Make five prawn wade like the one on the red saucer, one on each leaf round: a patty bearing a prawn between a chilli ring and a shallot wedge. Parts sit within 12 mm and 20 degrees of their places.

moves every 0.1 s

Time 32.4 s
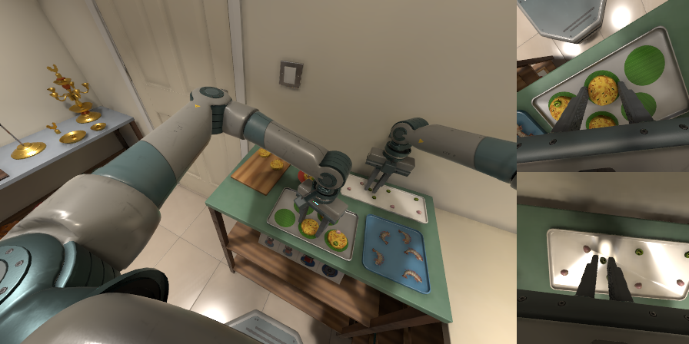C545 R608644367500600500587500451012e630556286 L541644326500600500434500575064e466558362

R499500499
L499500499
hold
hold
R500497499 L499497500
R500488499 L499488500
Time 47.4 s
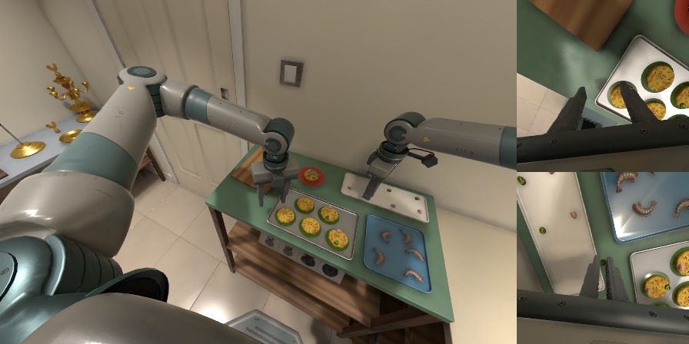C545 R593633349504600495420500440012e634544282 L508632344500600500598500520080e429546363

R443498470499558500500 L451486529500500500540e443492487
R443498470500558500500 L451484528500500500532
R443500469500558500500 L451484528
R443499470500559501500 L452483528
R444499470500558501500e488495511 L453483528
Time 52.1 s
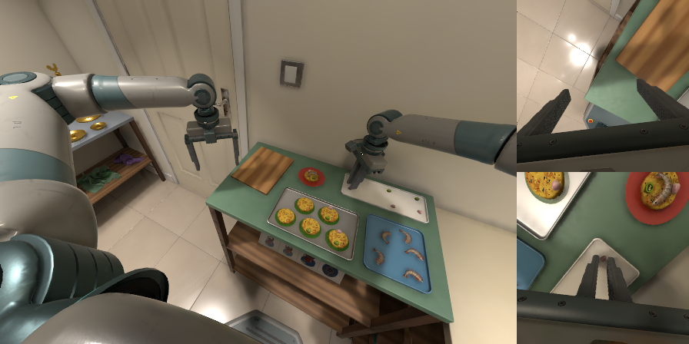C545 R589639368500600499492501600017e623547293 L461617372500600499598500520128e382544342

hold
hold
hold
hold
R500509499
R501517499
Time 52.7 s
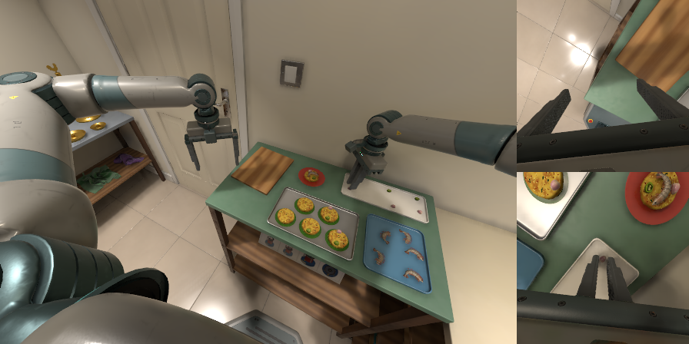C545 R589639368500600500492500600017e623548293 L461617372500600499598500520128e382544342

R501518498
R501511499500500500495
hold
hold
hold
R500498498
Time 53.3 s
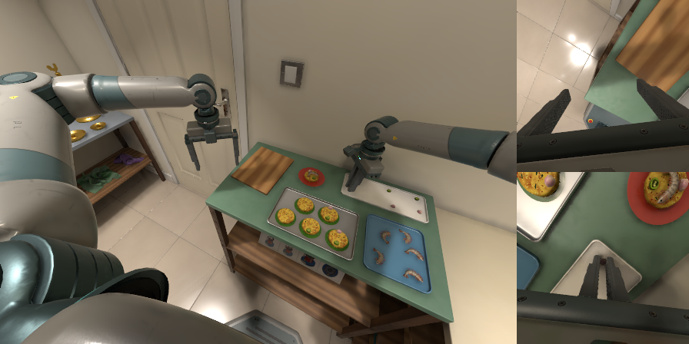C545 R589643368500600500492500600013e622550294 L461617372500600499598500520128e382544343

R500490498
R499479498500499500500
R495471494500490500500
R489469489500477500500
R480477481500459500500
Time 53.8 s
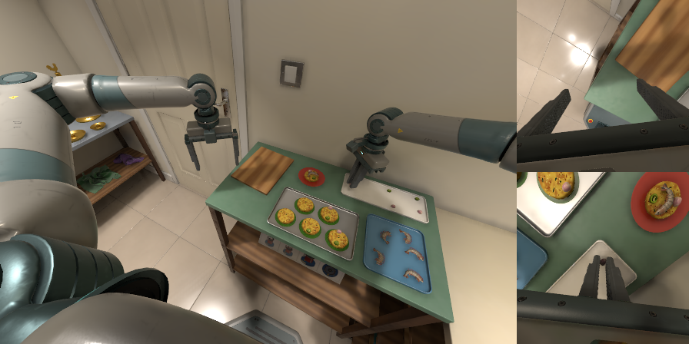C545 R587635366500600500478500598012e623546292 L461617372500600499598500520128e382544342

R472487476500444501500e503492497
R467495473500435501500
R466498471500430501500
R465499470500429500500
R465499469500429500500
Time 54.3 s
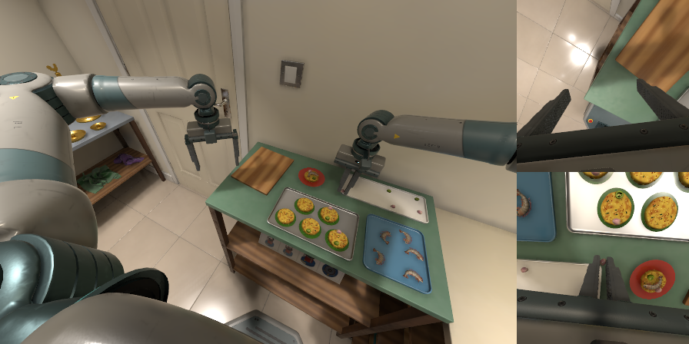C545 R574634356500600500410500543012e625544291 L461618372500600499598500520128e382544342

R465499470500429500500
R465499470499429500500e495499504
R465499470499428500500
R465499470499428501500
R464499470499428501500
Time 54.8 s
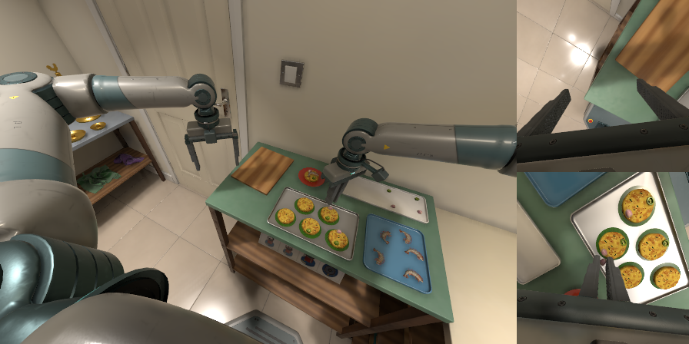C545 R561633345501600500410501457012e624543292 L461618372500600499598500520128e382544342

R465499470500429501500
R465499470500429500500e489501509
R466500470500430500500e487500510
R470504474499439500500e486502511
R476509479499452500500e489506509
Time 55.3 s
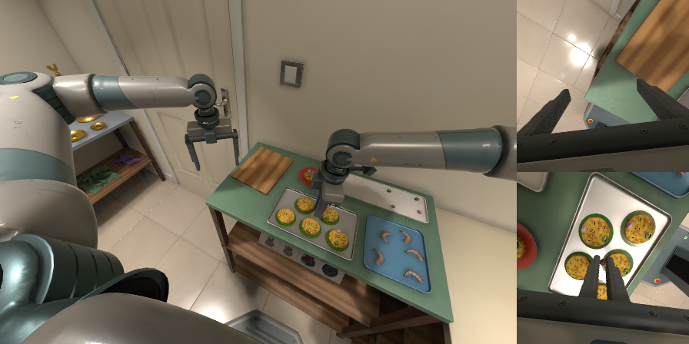C545 R547634334501600500484500401012e619544295 L461618372500600499598500520128e382544343

R486508487499470501500
hold
R498501496500494501500
hold
hold
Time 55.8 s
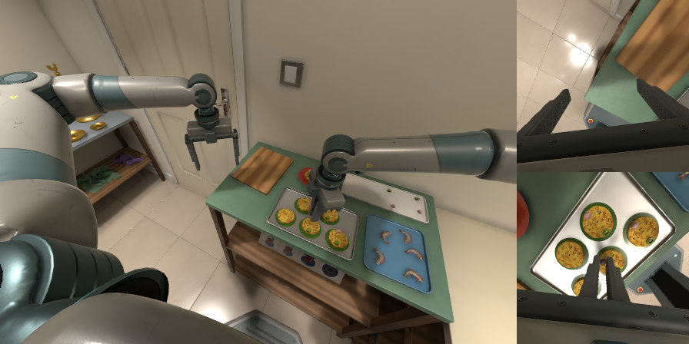C545 R544636331500600500510500401012e618545296 L462617372500600499598500520128e382544343

hold
hold
R501508499
R501515498
R501515498
R501509499500500500504
